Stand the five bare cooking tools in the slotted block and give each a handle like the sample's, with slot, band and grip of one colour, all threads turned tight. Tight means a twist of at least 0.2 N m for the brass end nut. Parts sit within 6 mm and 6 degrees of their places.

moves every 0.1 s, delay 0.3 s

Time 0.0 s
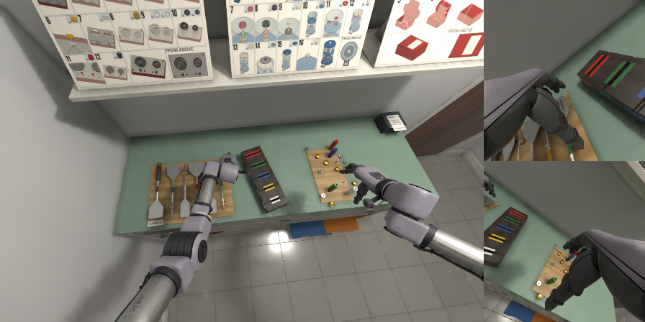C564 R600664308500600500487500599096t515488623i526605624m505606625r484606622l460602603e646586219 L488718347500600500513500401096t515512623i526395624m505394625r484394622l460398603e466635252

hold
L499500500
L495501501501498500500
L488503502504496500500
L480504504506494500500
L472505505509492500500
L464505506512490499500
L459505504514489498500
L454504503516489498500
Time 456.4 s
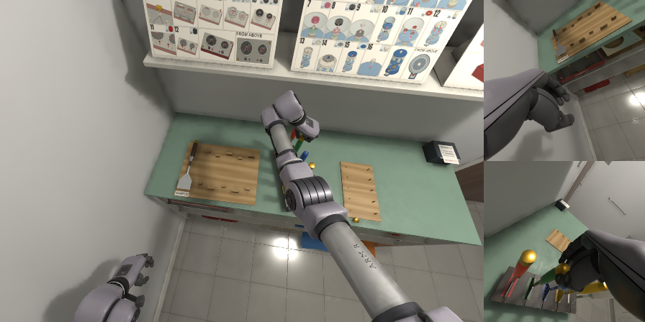C565 R565669358500600500600500492020t514529624i522563625m505565625r488542556l472540551e543616278 L417697230503598479508479403026t515474624i522432626m505432626r489460566l473462559e416624137

R500500499500445500500i500505500r500498506
R500500500500443500500r500498508l500499505
R501500500501442500500l500499505
R500500500501441500500t501500500r500500504
R500499499501442501500l500499503
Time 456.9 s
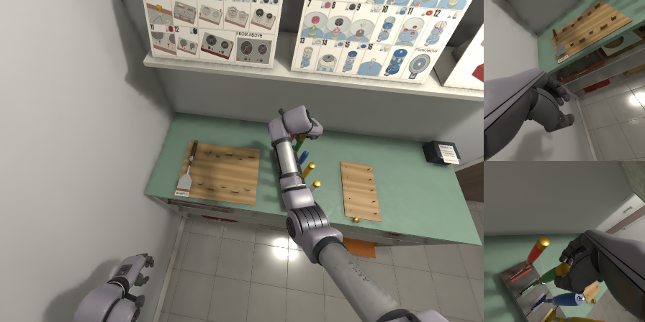C565 R565669357500600499578501562030t514524624i522569625m505570626r489540561l473539554e545634263 L417696230503598479508479403026t515474624i522432626m505432626r489460566l473462559e416624137

R500499500500442501500
R500499500500443501500
R500499500500442501500
R501499500500441501500
R501500500499441502500
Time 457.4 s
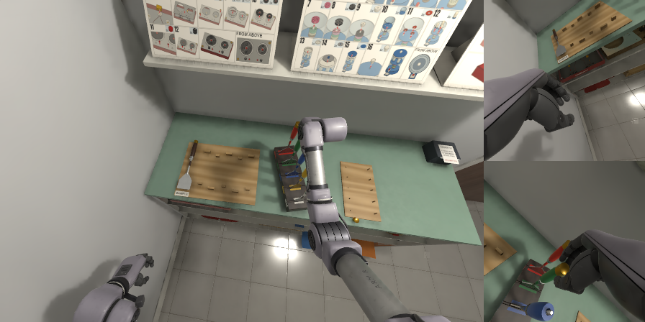C565 R565669357501600500485501599031t515524624i523570625m505570626r489540566l473538559e562641255 L417697230503598479508479403026t515474624i522432626m505432626r489460566l473462559e416624137

R501499501499449502500t500503500i500497500m500496500
R501498500499459502500t500506500i499494500m500494500
R500498500499472501500t500504500i499493500
R500499500500487501500t500503500i500496500m500494499
Rt500503500i500496500m500495500
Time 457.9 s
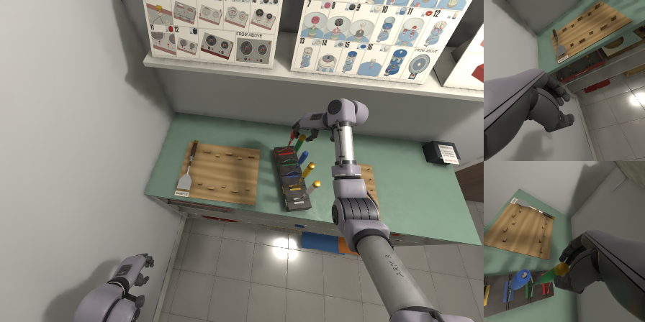C565 R565669357501600501409500540028t515525624i522569625m505568626r489540566l473538559e576628269 L417697230503598479508479403026t515474624i522432626m505432626r489460566l473462559e416624137

R500500499t500502500i500499500m500499500
R500500500499507500500t501508498i500497499m500497499r500500498l500500499
R500500500499520500500t501514496i500494498m500495497r500500497l500500497
R500501500500534500500t501513496i500495498
R500501500500547499500t501509498r500500497
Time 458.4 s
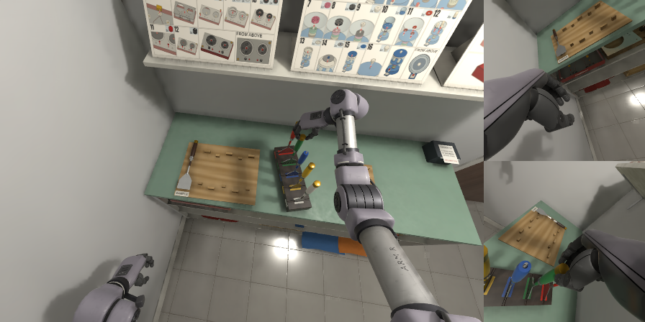C565 R565669357500600501403499524020t515528625i522563625m505563626r489540566l473538559e575621276 L417697230503598479508479403026t515474624i522432626m505432626r489460566l473462559e416624137

R499500500500555500500t502510497i500495498r500500497l500500498
R498500500501558500500t502512496i499494498m500494497l500500498
R499500500501559500500t502513496r500500497l500500498
R499500501501559500500m500494498l500501498
R500500501500557499500i499493498r500501497l500501498
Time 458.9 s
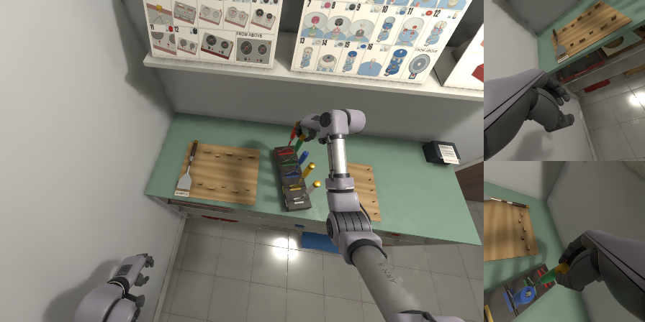C565 R565669357500600499446501584017t515530624i522563625m505562625r489540561l473538556e573636262 L417697230503598479508479403026t515474624i522432626m505432626r489460566l473462559e416624137

R499500501500558499500
R499500501500559499500r500501498l500501498
R499500501499558498500
R500500502499559498500
R499500501499559499500r500501499l500501499
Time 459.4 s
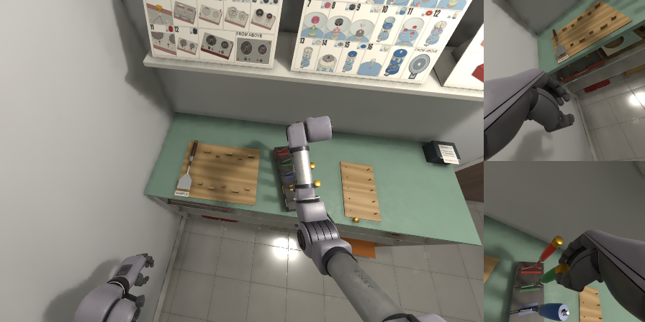C565 R565669357498600500547501588017t515531624i522563625m505562625r488541557l473539553e554641256 L417697230503598479508479403026t515474624i522432626m505432626r489460566l473462559e416624137

R500500500500552499500
R500499500499542499500
R500499500499528499500
R500499499499513500500
Rt502510497i500495499m500495498r500501500
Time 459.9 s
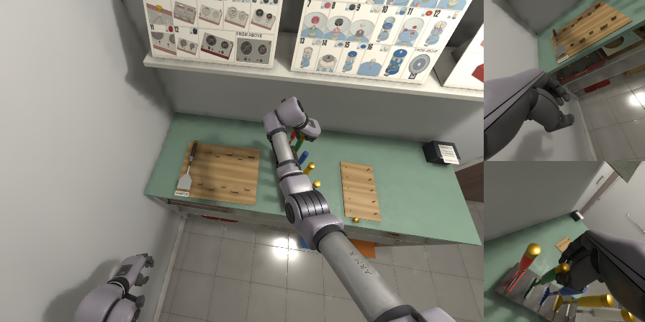C565 R565669358500600501600500508017t515531624i522563625m505562625r488542556l472540551e544625271 L417697230503598479508479403026t515474624i522432626m505432626r489460566l473462559e416624137

Rt502508498i500496499m500496498
hold
hold
hold
R500499501
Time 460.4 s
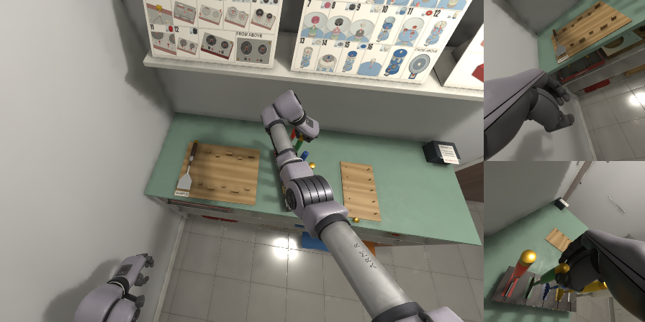C565 R565669357500600500599500490017t515530624i522563625m505563625r488543556l472540551e543616278 L417697230503598479508479403026t515474624i522432626m505432626r489460566l473462559e416624137

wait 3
Rt501504499i500498499m500498499
R500499500500499500500t500501500i500499500m500499500
Rt500499500i500501500m500501500
R500500500500497500500
R500500501500487500500t500499500i500501500m500501500
R500500500500474500500t500499500i500501500m500502500
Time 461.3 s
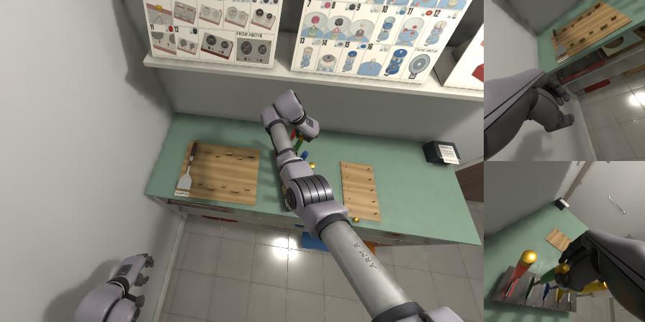C565 R565669358500600500600500491018t515529624i522563625m505563625r488543556l472540551e543616278 L417696230503598479508479403026t515474624i522432626m505432626r489460566l473462559e416624137

R499501499500459500500t500496500i500504500m500504500
R499501499500448500500
R500501499500443500500m500503500r500499502l500499502
R501500499501443500500i500502500m500502500r500498506l501498505
R500500500501443500500m500502500r500497507l501497506
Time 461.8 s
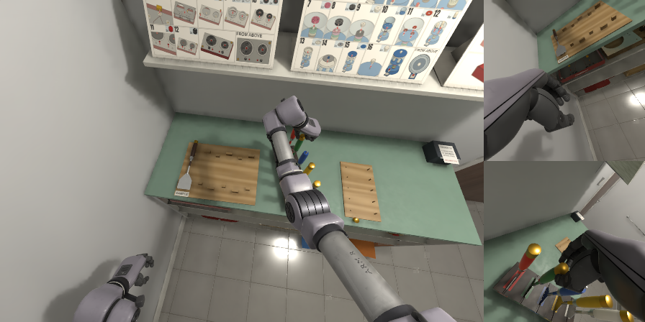C565 R565669358499600499596501526023t515527624i522566625m505566625r488543556l472540551e544627270 L417697230503598479508479403026t515474624i522432626m505432626r489460566l473462559e416624137

R500500500501442500500r500498507l500498505
R500499500501442501500l500500504
R500499500500443501500r500500503
R500500500500442501500
R501499500500442501500l500500501
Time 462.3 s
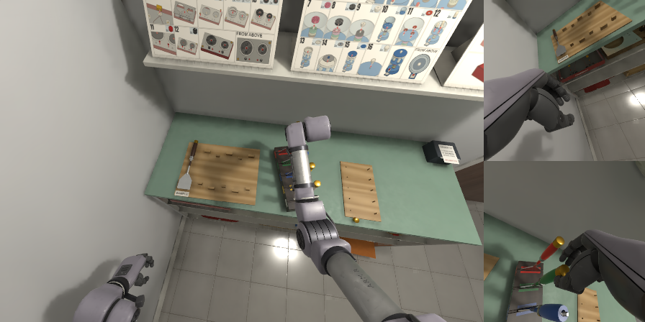C565 R565669357501600499526500597030t515524624i522569625m505569625r489540563l473537557e555641256 L417696230503598479508479403026t515474624i522432626m505432626r489460566l473462559e416624137

R501500499499441502500
R501499500499444502500t500501500i500499500m500499500
R500498501499453502500t500504500i500496500m500495500
R500498500499464502500t500508500
R500499499499480501500t500503500i500496500m500495500
